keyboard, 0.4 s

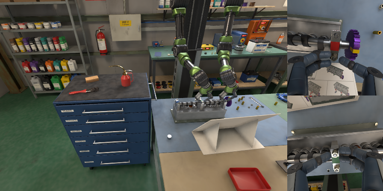R 446 645 859, -1 100 1, -100 -1 -6, 17, tips 0 -18 129, 12 17 130, -12 16 130. L 635 644 869, -1 100 1, 100 1 6, 16, tips 0 17 129, 12 -17 131, -12 -16 130. Base. Camera 802, -1 56 83, 100 2 0

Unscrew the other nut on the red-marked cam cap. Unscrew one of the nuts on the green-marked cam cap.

R> f2 s2 e40 x12 thumb 0 6 0 index 0 -6 0 middle 0 -7 0 L> a1 f2 s3 e40 x11 thumb 0 -7 0 index 0 5 0 middle 0 6 1
